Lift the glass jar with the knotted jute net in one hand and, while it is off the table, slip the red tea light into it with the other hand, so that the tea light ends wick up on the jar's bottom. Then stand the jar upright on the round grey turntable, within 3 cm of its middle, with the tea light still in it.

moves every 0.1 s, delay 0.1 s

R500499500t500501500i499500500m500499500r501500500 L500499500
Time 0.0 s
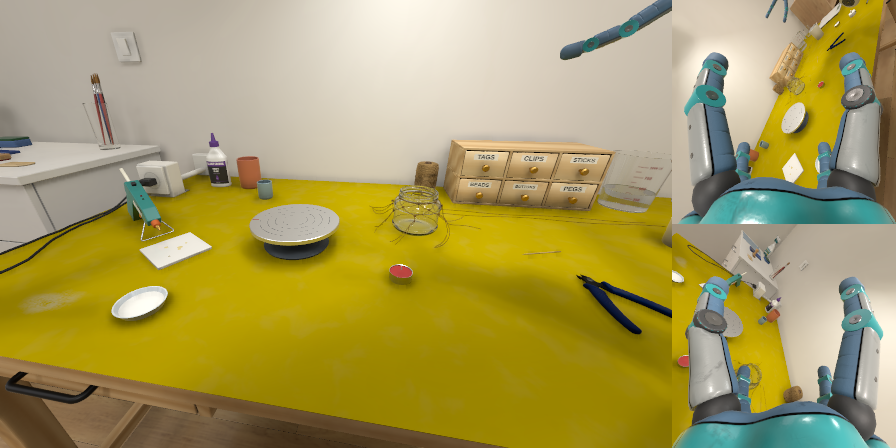C525 R567469339414506550550496586126t500427623i572500623m500572623r428500623e613532283 L424493283587507549548510413126t500573623i573500623m500427623r427500623e402533205

R497501504498501499500t500509500i491500500m500491500r509500500
R492505510495502499500t500512500i488500500m500488500r512500500
R486511515492502498500t500511500i489500500m500489500r511500500
R482516519489503497500t500508499i490500499m500490499r510500499
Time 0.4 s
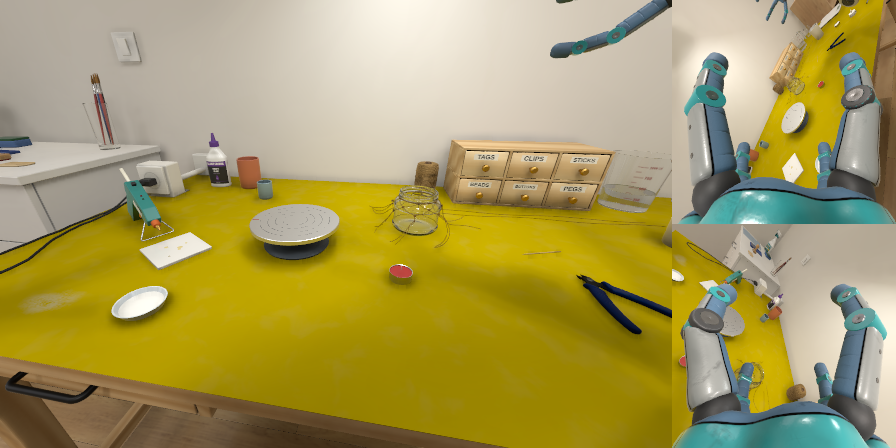C525 R565471343415510551552500586112t500437624i563500624m500563624r437500624e613531284 L424493283587507549548510413126t500573623i573500623m500427623r427500623e402533205

R478523521487505496500t500506500i490500500m500490500r510500500
R474530519485505495500t500505500i489500500m500489500r511500500
R472536514483505494500t500506500i490500500m500490500r510500500
R473540509483506494500t500507500i496500500m500496500r504500500e496503502
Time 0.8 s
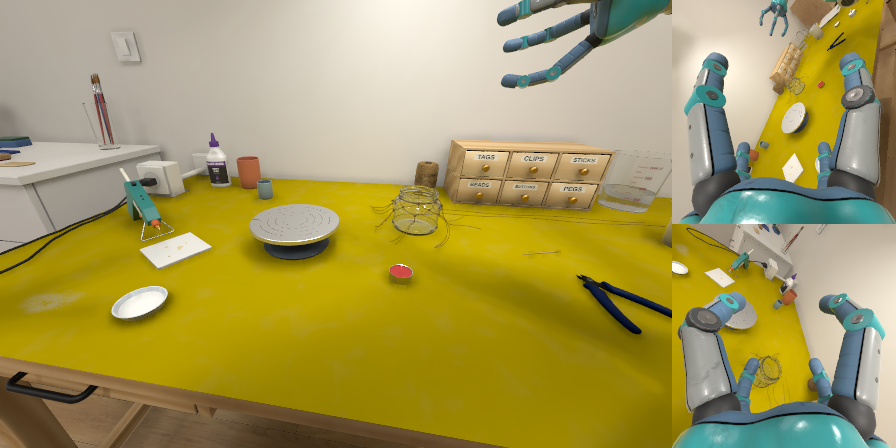C525 R553485352420529553558516580091t500446623i550500623m500550623r450500623e614529287 L424493283587507549548510413126t500573623i573500623m500427623r427500623e402533205

R474543503483506495500t500508500i496500500m500496500r504500500
R475545497483506495500t500499500i494500499m500494499r506500499
R478545493483506494500t500511499i476500496m500476496r524500496
R480545490482506494500t500502500i499500500m500499500r501500500
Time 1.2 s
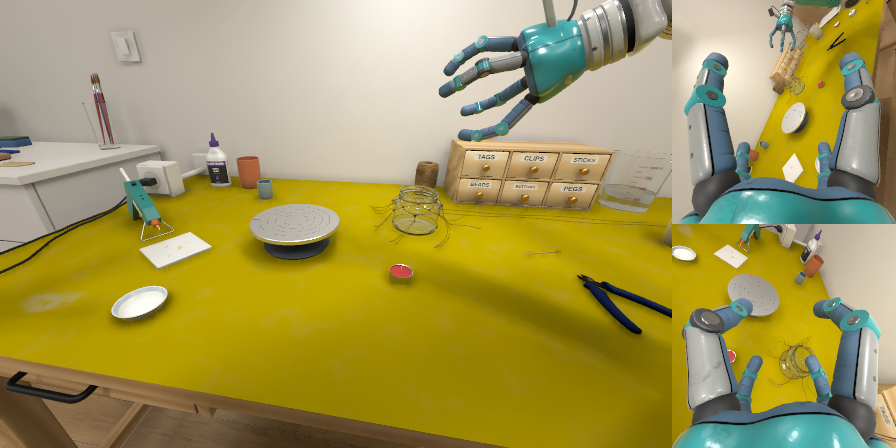C525 R543503352427546550566529570081t500450623i545500623m500545623r455500623e612531286 L424493283587507549548510413126t500573623i573500623m500427623r427500623e402533205

R481545488482505495500t500503500
R482545486483505495500
R483546485483506494500
R484544486483506494500
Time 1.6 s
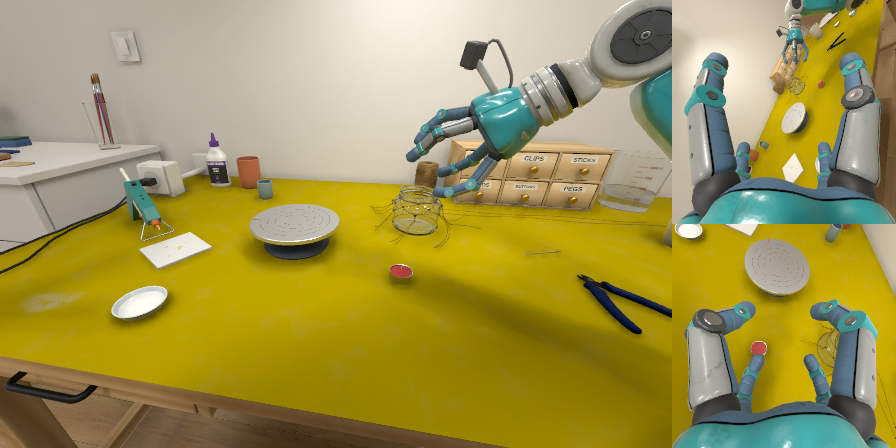C525 R535523347435563542574540555076t500455623i544500623m500544623r456500623e609534284 L424493283587507549548510413126t500573623i573500623m500427623r427500623e402533205

R485541489485505496500
R487537491488504497500
R490530494491502497500
R492523497495501498500
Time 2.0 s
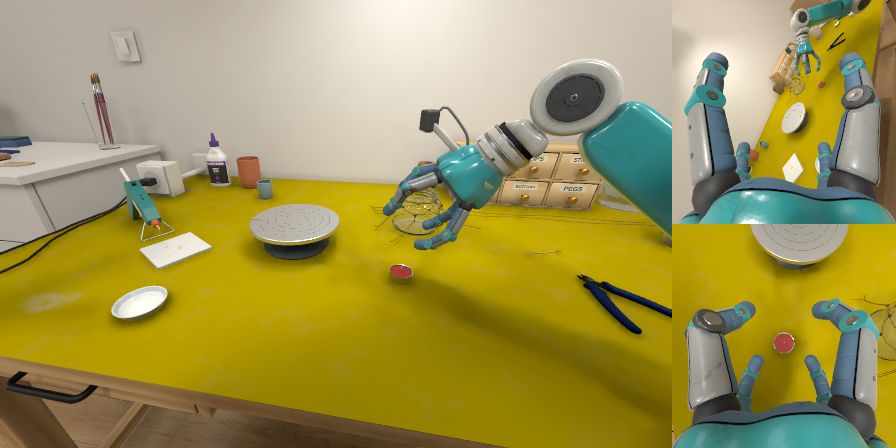C525 R529543342442576530580545540077t500455623i545500623m500545623r455500623e603539281 L424493283587507549548510413126t500573623i573500623m500427623r427500623e402533205

R495515500
R498506500499500500500
hold
R501498499500500500500
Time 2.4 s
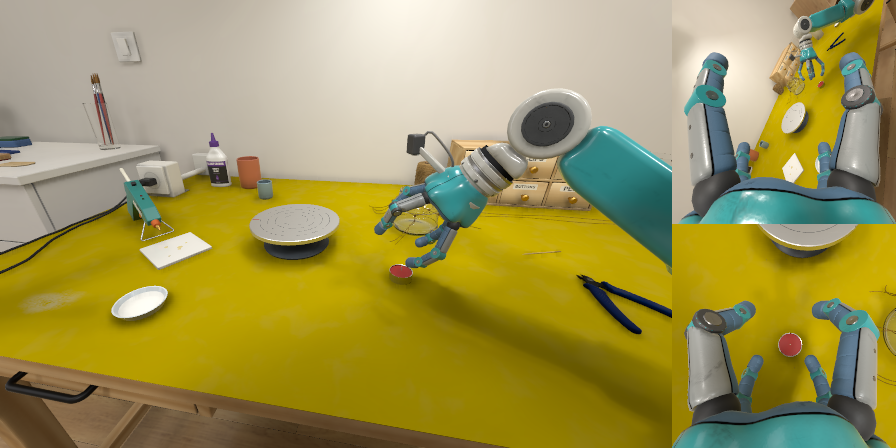C525 R527547342443577529580546538077t500455623i545500623m500545623r455500623e602540281 L424493283587507549548510413126t500573623i573500623m500427623r427500623e402533205

hold
hold
hold
hold
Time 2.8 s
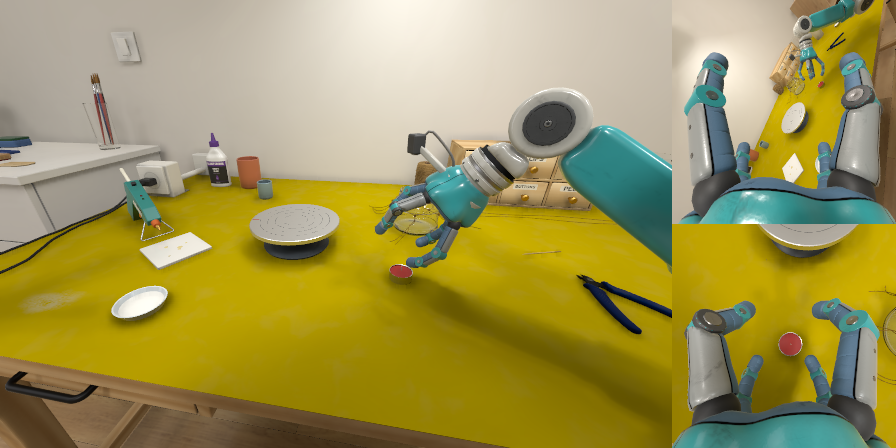C525 R527547342443577529580546538077t500454623i545500623m500545623r455500623e602540280 L424493283587507549548510413126t500573623i573500623m500427623r427500623e402533205

R500498500
R501497500
hold
hold
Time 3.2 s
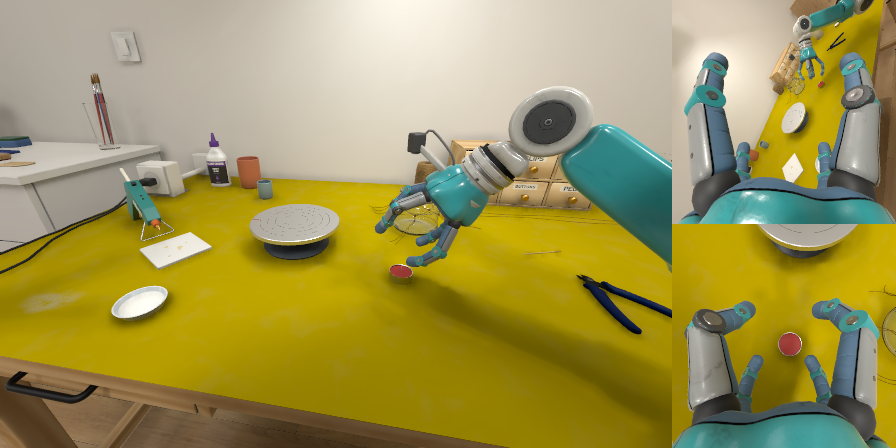C525 R528547342443577529580546538077t500455623i545500623m500545623r455500623e602540281 L424493283587507549548510413126t500573623i573500623m500427623r427500623e402533205

R500500500
R500507502
R499514505
R498519506
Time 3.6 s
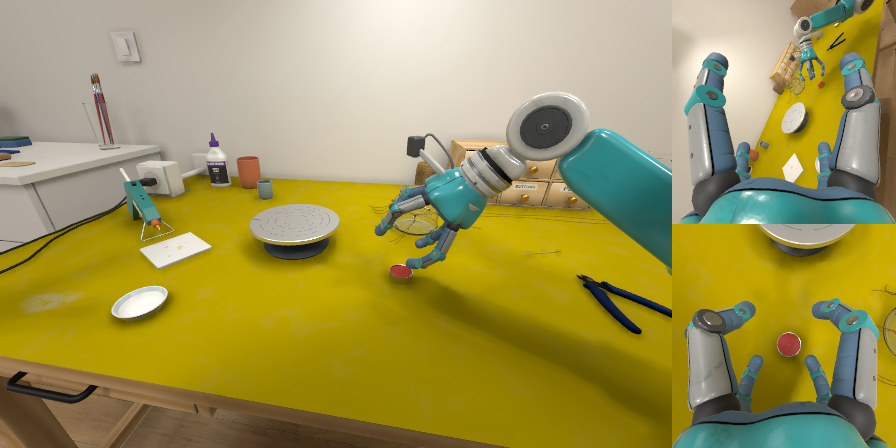C525 R528549343443577529580546538077t500455623i545500623m500545623r455500623e602540280 L424493283587507549548510413126t500573623i573500623m500427623r427500623e402533205

R497521506
R496519505
R496515503
R496512502
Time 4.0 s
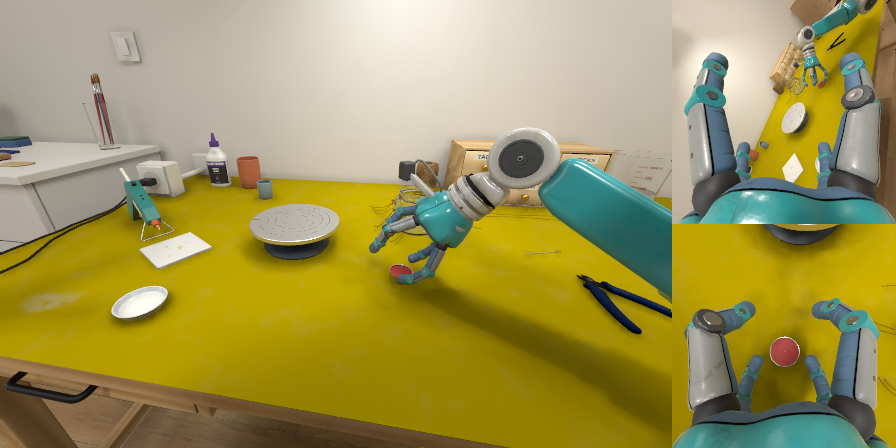C525 R526558346443577529580546538077t500454623i545500623m500545623r455500623e600542278 L424493283587507549548510413126t500573623i573500623m500427623r427500623e402533205

R497509501
R499504500
R500500500
Rm500501500
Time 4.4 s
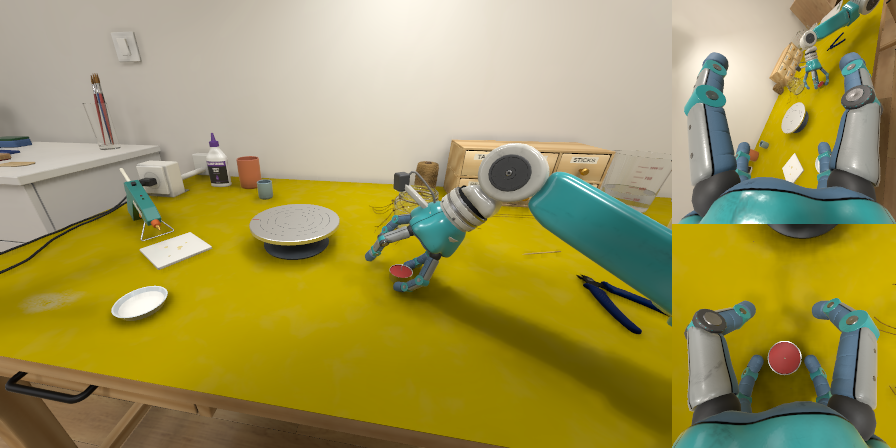C525 R525561346443577529580546538077t500455623i545500623m500545623r455500623e599543277 L424493283587507549548510413126t500573623i573500623m500427623r427500623e402533205

hold
Rt500504500i496500500m500496500r504500500
Rt500512500i488500500m500488500r512500500
Rt500512500i488500500r512500500
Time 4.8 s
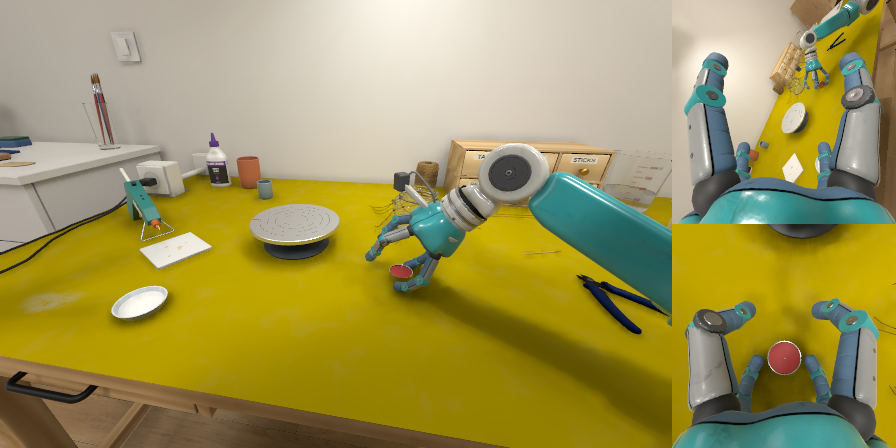C525 R525561346443577529580546538074t500456623i544500623m500543623r456500623e599543277 L424493283587507549548510413126t500573623i573500623m500427623r427500623e402533205

Rt500503500i498500500m500498500r502500500
Rt500505498i492500498m500492498r508500498
Rt500508498i488500497m500487497r513500497
Rt500511497i484500496m500484496r516500496
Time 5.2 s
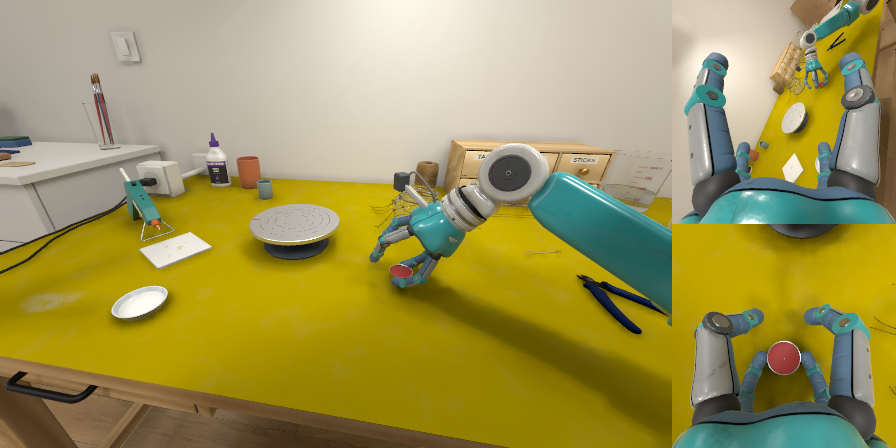C525 R525561346443577529580546538053t500467622i531500622m500533622r467500623e599543277 L424493283587507549548510413126t500573623i573500623m500427623r427500623e402533205

Ri489500497
Rt500504499
Rt500495502i509500503m500499501r501500501
Rt500494503
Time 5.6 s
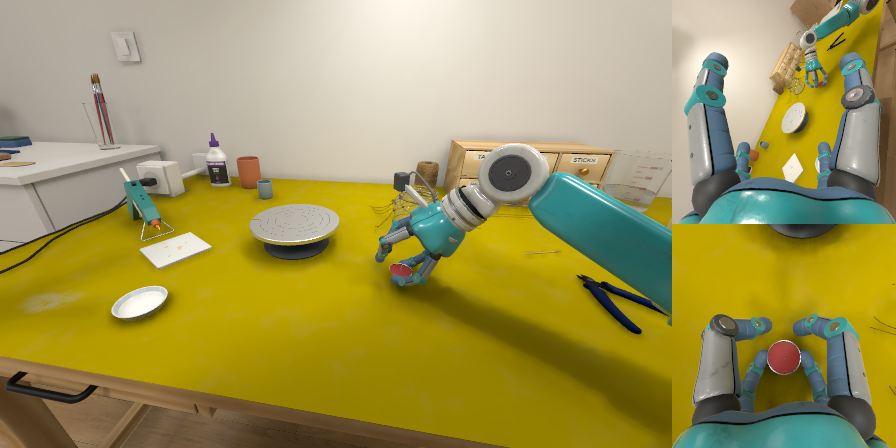C525 R525561346443577529580546538044t500475620i521500619m500532622r468500623e599543277 L424493283587507549548510413126t500573623i573500623m500427623r427500623e402533205

Ri509500503m500498501r502500501
hold
Rm500496499r504500499
R500498500m500495499r505500499
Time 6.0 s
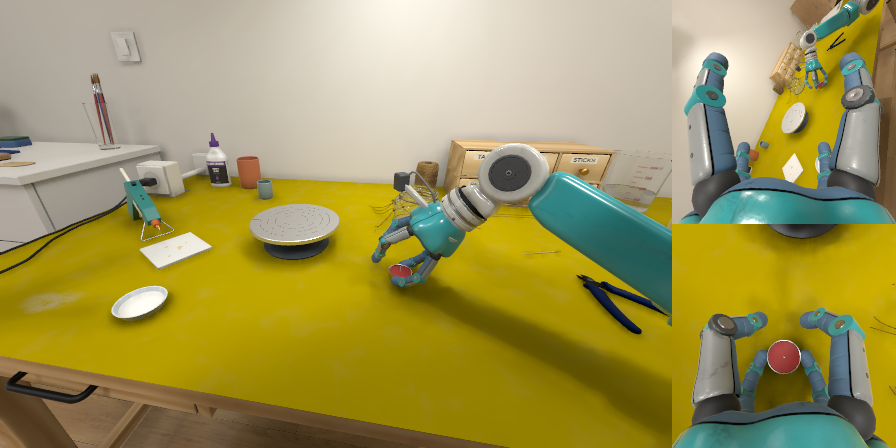C525 R525561346443577529580546538052t500469623i531500623m500534624r466500624e599543277 L424493283587507549548510413126t500573623i573500623m500427623r427500623e402533205

R499492499500499500500
R497485497500498500500m500495499r505500499
R492480494500496500500r506500499
R486478490500494500500m500494499
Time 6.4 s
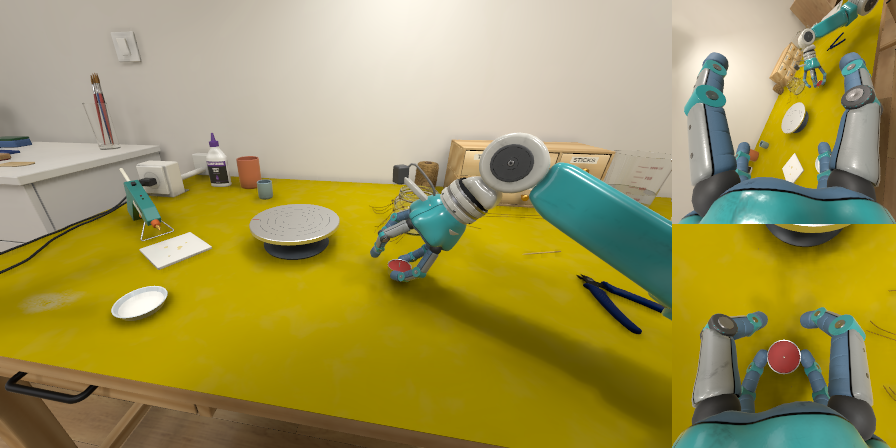C525 R524557346442577528580546540051t500469623i531500623m500534624r466500624e599543279 L424493283587507549548510413126t500573623i573500623m500427623r427500623e402533205

R478480484500491500500r506500498
R471483480500489500500m500493498r507500498
R467487477500488500500
R464492475500488500500
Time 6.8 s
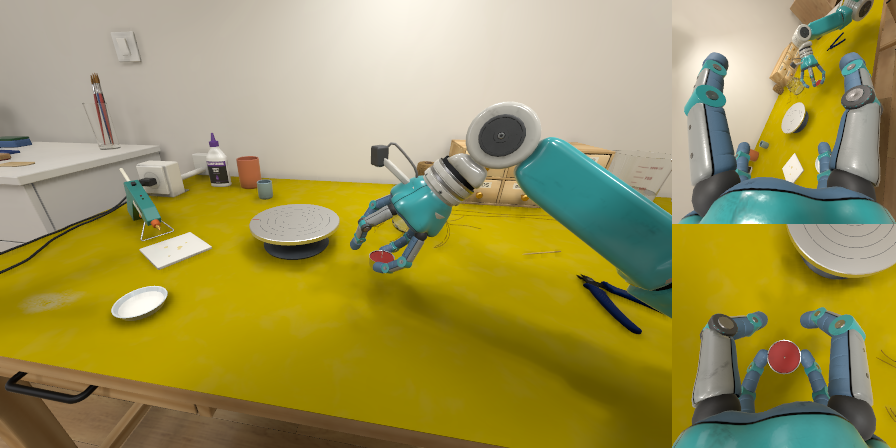C525 R513550339439577520573545551051t500469623i531500623m500533624r467500623e595542285 L424493283587507549548510413126t500573623i573500623m500427623r427500623e402533205

R465497475500488500500m500492498r507500498
R467500477500489500500
R471504479500489500500
R473507481500490500500r508500498
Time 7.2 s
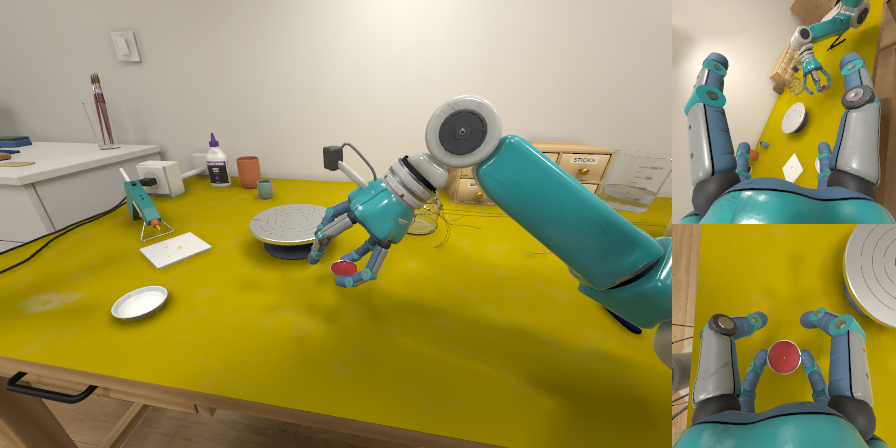C525 R498549328437577509564545562051t500469623i531500623m500533623r467500623e587543289 L424493283587507549548510413126t500573623i573500623m500427623r427500623e402533205

R477509484500492500500m500491498
R480510486500492500500
R484512488500493500500
R487513491500494501500r509500498 L501498499
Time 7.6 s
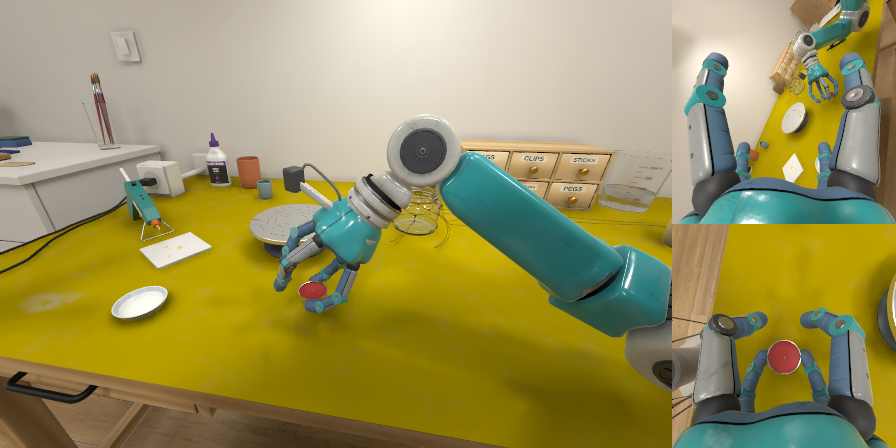C525 R488555321436577500555545571051t500469623i531500623m500533623r467500623e579545290 L424493283587507549548510413126t500573623i573500623m500427623r427500623e402533205

R491513493500496501500m500490498
R495512496500498500500m500490497
R498510497
R499508499500499500500m500490497r510500497
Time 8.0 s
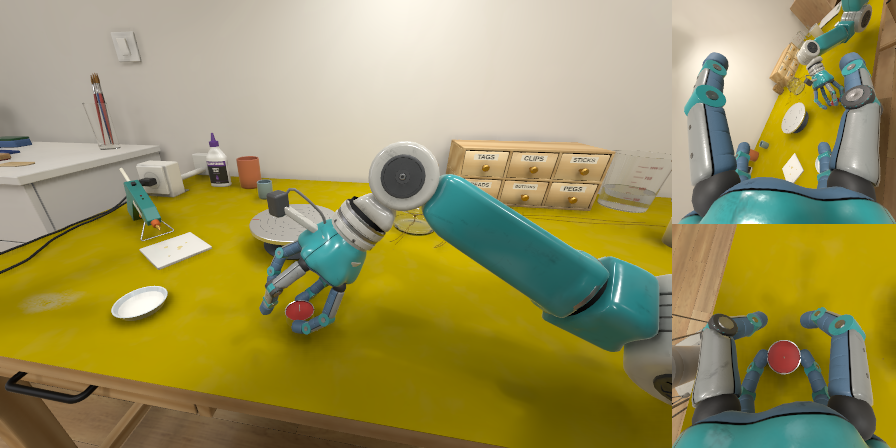C525 R485560319436577498552545573050t500469623i531500623m500532623r467500623e578546289 L424493283587507549548510413126t500573623i573500623m500427623r427500623e402533205

R500504499m500490497
hold
hold
Rm500489497
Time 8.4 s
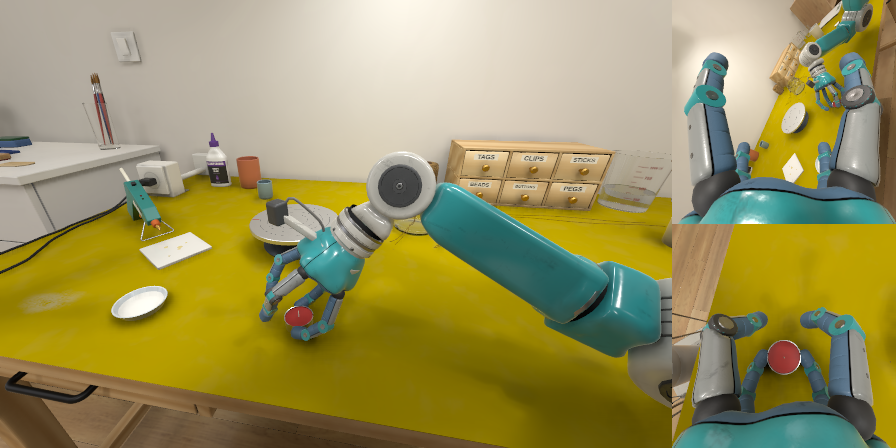C525 R485562319436577497551545573050t500469623i531500623m500532623r468500623e578546288 L424493283587507549548510413126t500573623i573500623m500427623r427500623e402533205

Rt500496500i505500500m500494498r506500498 L501499500t500496500i496500500m500504500r504500500
Rt500487500i513500500m500503499r496500499 L504501503498499500500t500488500i488500500m500512500r512500500
Rt500479500i521500500m500515500r485500500 L507502506496498501500t500488500i488500500m500512500r512500500
Rt500475500i526500500m500527500r472500500 L510503509495498501500t500490500i489500500m500511500r511500500
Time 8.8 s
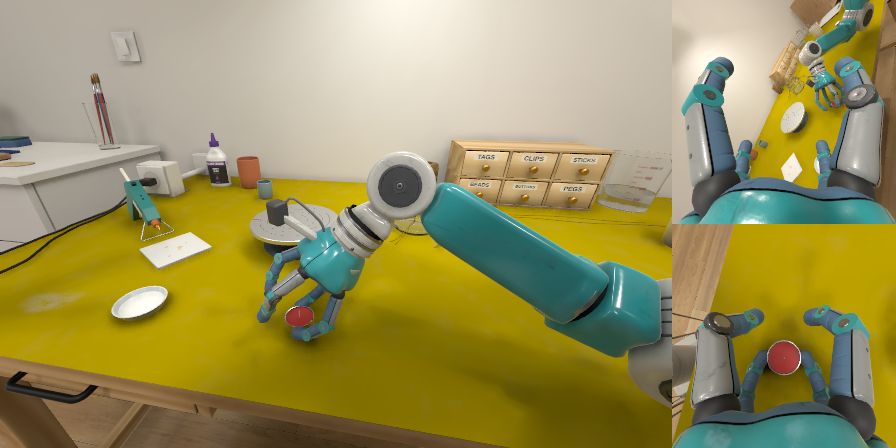C525 R485562319436577497551545573059t500461624i538500623m500534623r466500622e578546288 L425494284586508550549508413117t500565624i565500624m500435624r435500624e402533205

Rt500472499i528500500m500537499r463500499 L512505511494498501500t500493500i489500500m500511500r511500500
R501499500t500478499i524500499m500535498r465500498 L514507513493497501500t500495500i489500500m500511500r511500500
R502500500t500486499i515500499m500534495r465500495 L516507516492496502500t500495500i489500500m500511500r511500500
R506498501m500531491r467500491 L519509518491496502500t500495500i496500500m500504500r504500500
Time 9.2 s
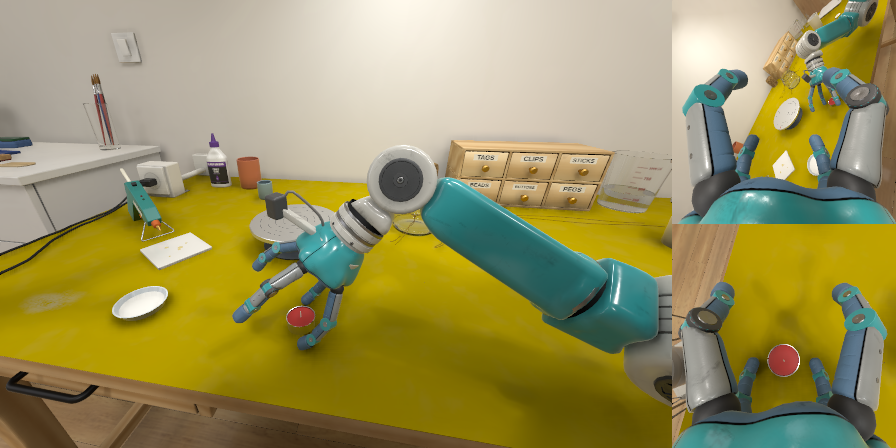C525 R481557324435576497550545574114t500430623i569500623m500558626r444500626e576544294 L428495293584515552553501415095t500556624i552500623m500448623r448500623e401531211

R510492502m500527489r470500488 L521510519490495502500t500493500i496500500m500504500r504500500
R514481505499500500500m500519490r477500488 L522511518489495502500t500492500i497500500m500503500r503500500
R516469510498500502500m500501499r495500497 L523511517489495502500t500496500i487500499m500513499r513500499e507498512
R520468521497501502500m500490505r509500504 L524512517488495502500t500501500i498500500m500502500r502500500e508498513
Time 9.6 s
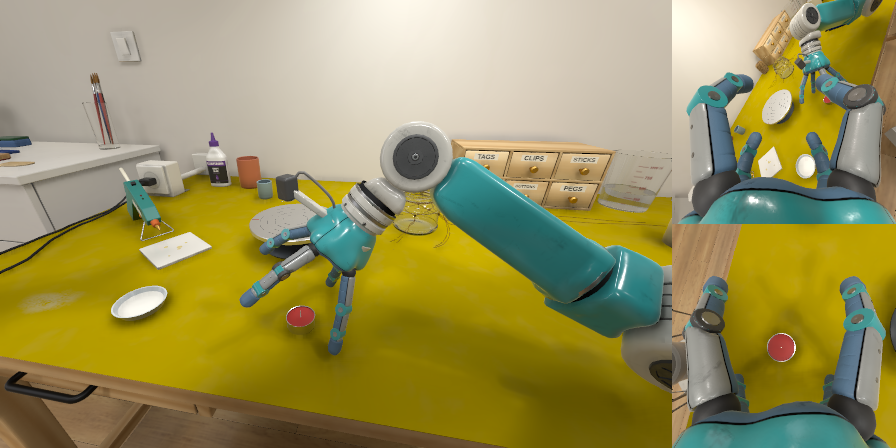C525 R489551321436576496551547572126t500427623i573500623m500587616r413500616e580544292 L441503298579527554559488420079t500547624i545500623m500455623r455500623e405532212

R525471531495502503500m500487507r513500507 L524513517488495503500t500499500e507498513
R528472536494502505500m500490505r511500505 L524514516489495503500t500498500i504500500m500496500r496500500
R530472537495503507500r506500503 L524514514489495502500
R532475537496504508500 L525514513489495502500
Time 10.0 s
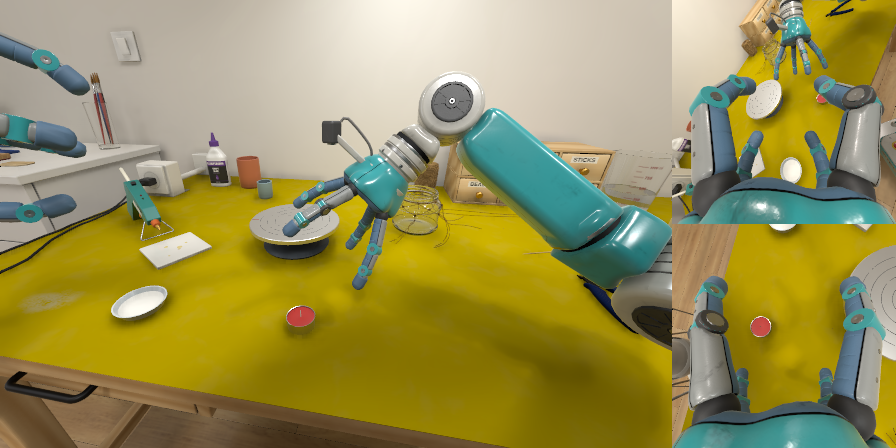C525 R499541334431572493550554568126t500427623i573500623m500575622r425500622e584540298 L450509304575538554564479426078t500547624i545500623m500455623r455500623e408531216

R534477536496504509500 L525515513489495502500
R536479535497505511500 L525515513489495502500
R538481535498506512500 L525516512488495502500e514498514
R540484533500507513500 L525516510489495503500e516498514
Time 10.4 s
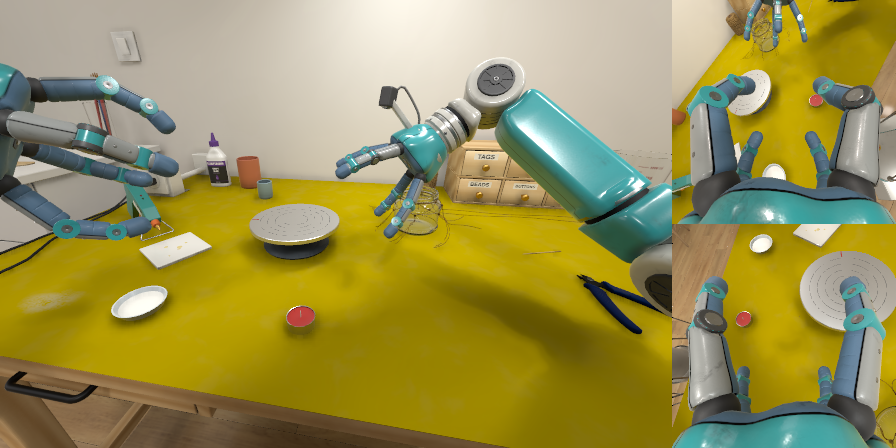C525 R516530351419559495545566561126t500427623i573500623m500573623r427500623e592535300 L462517310569551552571468437078t500546624i546500623m500454623r454500623e413529224

R541487532501508513500 L524517509489495503500
R543490531502508514500 L524518508489495502500
R545493529504509514500 L524519508489495502500
R546497527505510514500e504505489 L524519508489495502500
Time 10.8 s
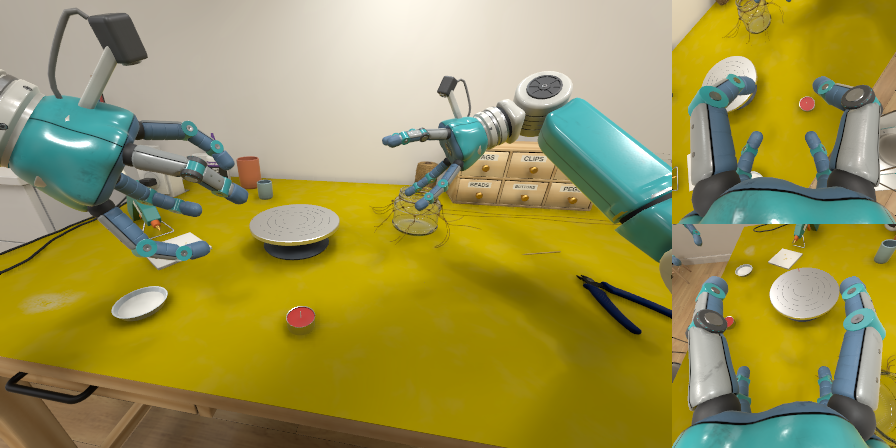C525 R532526363410543505538572558126t500427623i573500623m500573623r427500623e596535298 L471525314564560548576462447078t500546624i546500623m500454623r454500623e418529228

R548499525506510514500e501506490 L524520506488495502500
R548501522507510514500 L522520506489495502500
R548502520507511513500 L520520505490495502500
R548503517508511512500 L517520504491496502500
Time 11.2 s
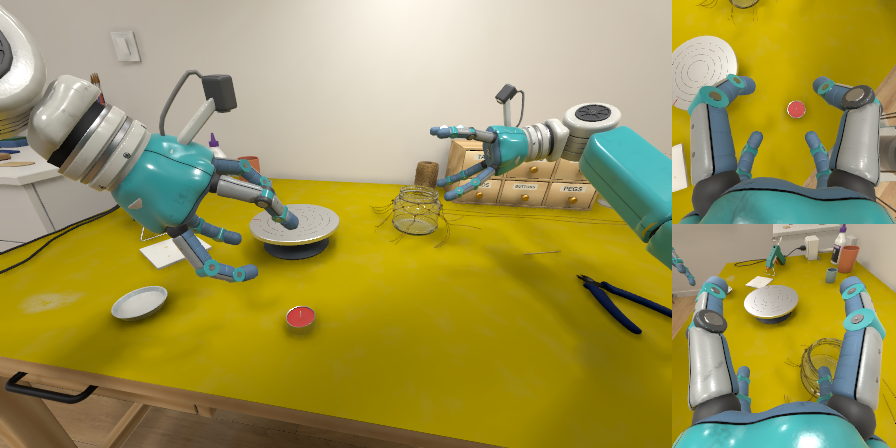C525 R553525374405523523532574560126t500427623i573500623m500573623r427500623e598536294 L480534317558570542581457460078t500546624i546500623m500454623r454500623e425527233

R545505515508511511500 L515520504492497502500e516499506
R535509514507510510500 L513518504494497501500
R523513513506508508500 L510516503495498501500
R506515510504505505500 L507513502497499501500
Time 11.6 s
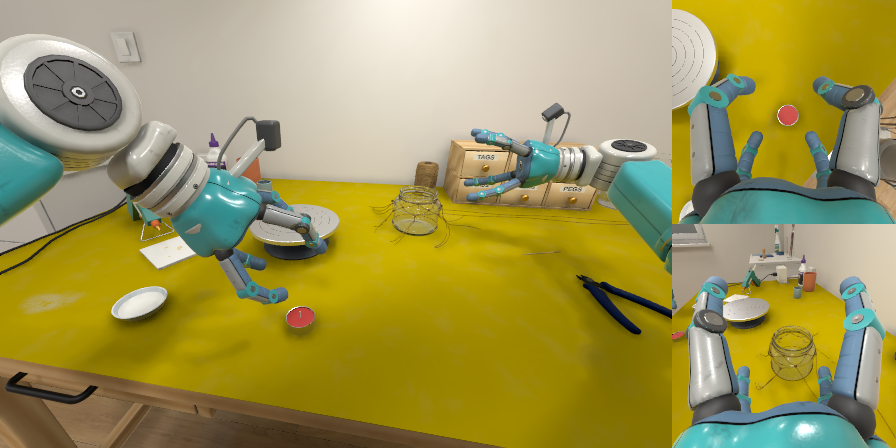C525 R571529381408504538529572563126t500427623i573500623m500573623r427500623e598537292 L486543318555576536583455469078t500546624i546500623m500454623r454500623e431527236

R494515508 L505510502
R493509504 L503506501
hold
hold
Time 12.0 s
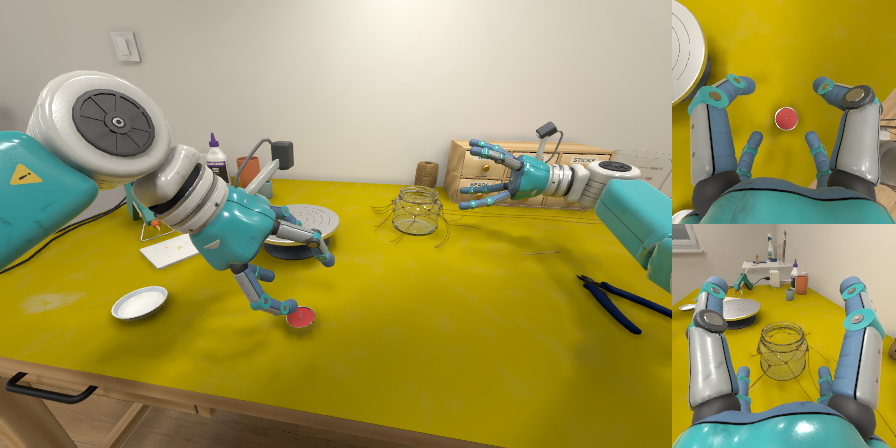C525 R570534384409500541529571564126t500427623i573500623m500573623r427500623e595538293 L488547319554577535584455470078t500546624i546500623m500454623r454500623e433527236

L500498499
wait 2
L500498499
L500497499
hold
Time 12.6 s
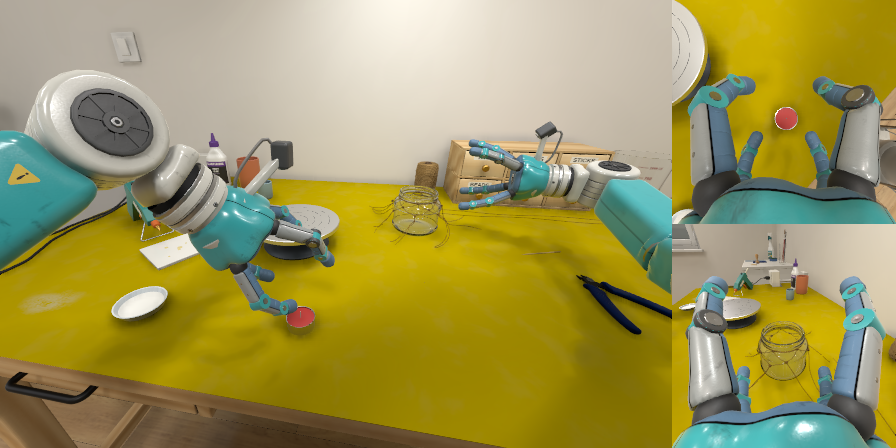C525 R570534384409501541529571564126t500427623i573500623m500573623r427500623e595538293 L488547319554577535584455470078t500546624i546500623m500454623r454500623e433527236

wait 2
Rt500498499i502500499m500502499r498500499
Rt500489495i511500495m500511495r489500495
Rt500478486i523500486m500522486r478500486
Rt500473479i528500479m500528479r473500479
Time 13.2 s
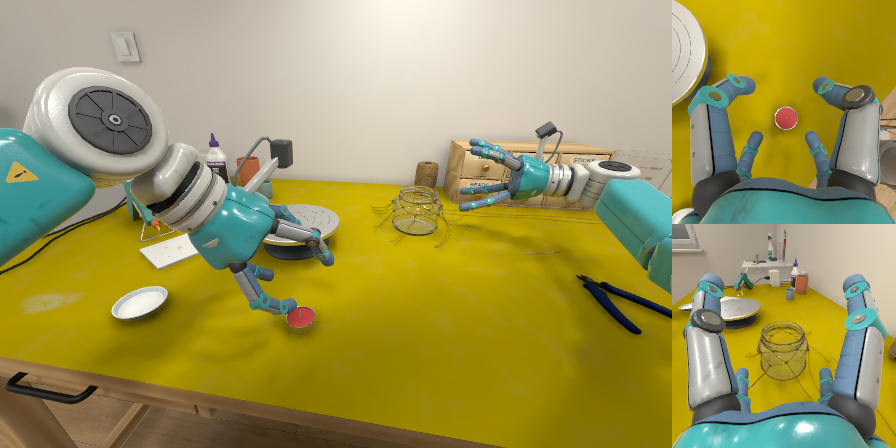C525 R570534384409501541530571564126t500421620i578500621m500579621r421500621e595538293 L488547319554577535584455470078t500546624i546500623m500454623r454500623e433527236

Rt500478481i523500480m500523480r478500480
hold
hold
hold
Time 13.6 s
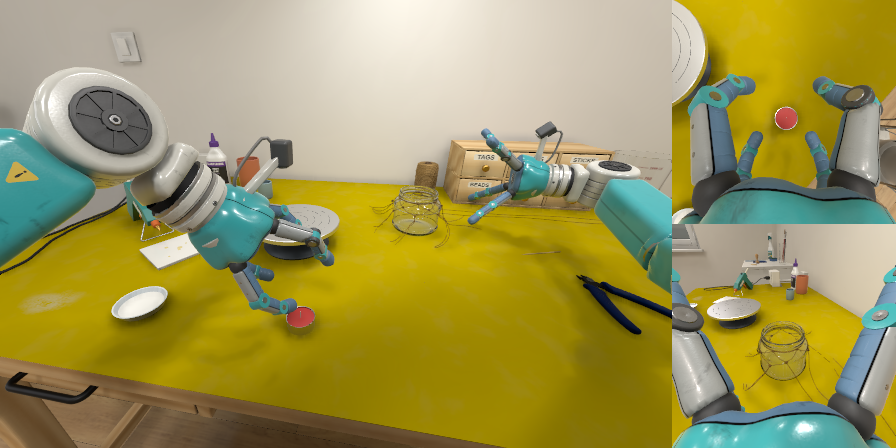C525 R570534384409501541530571564126t500396601i603500601m500604601r398500602e595538293 L488547319554577535584455470078t500546624i546500623m500454623r454500623e433527236

hold
R492501503 L502505500
R483503507 L504512500500499500500
R475504510501501500500 L505516500
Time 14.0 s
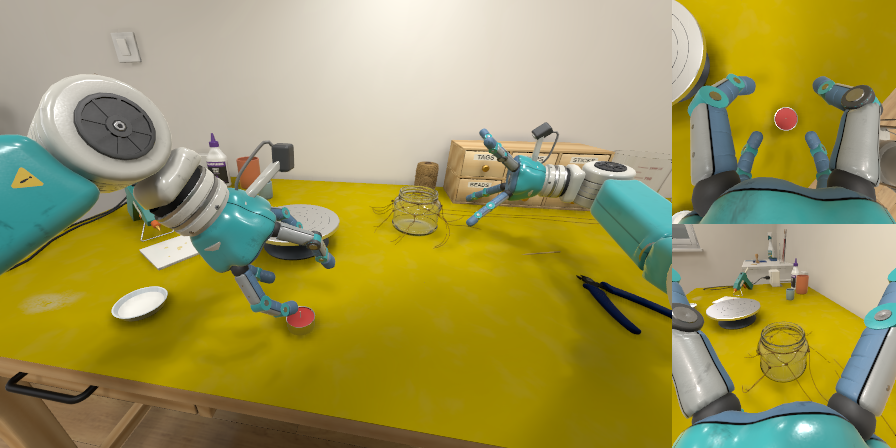C525 R568535385409501541529571564126t500396600i604500600m500604600r396500600e594538294 L488549319554577535584455470078t500546624i546500623m500454623r454500623e433527236

R471504511 L506518501
R471503511 L506518501
R474501511500500501500 L505516502499500500500
R478500509 L504513502
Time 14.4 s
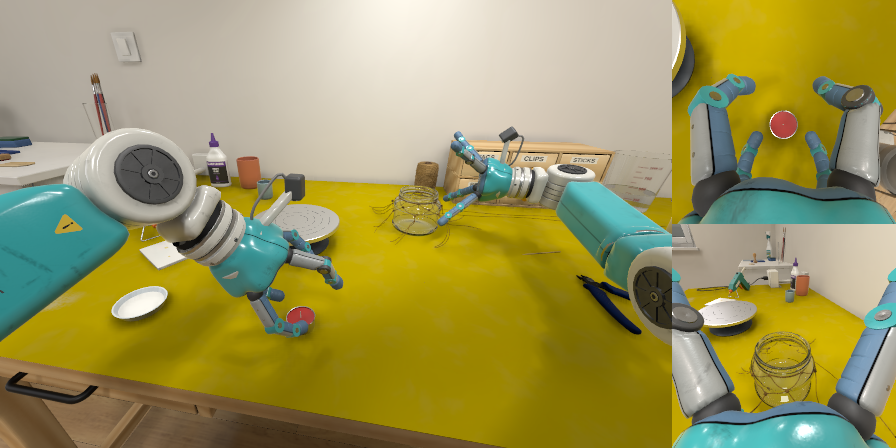C525 R556537390409500542530570564126t500396600i604500600m500604600r396500600e588539297 L491556319554577535584455471078t500546624i546500623m500454623r454500623e435529235

R482500508 L504511501
R486499506 L504509501e500500501
R489498504 L503506501e497498502
R494498502 L501503501
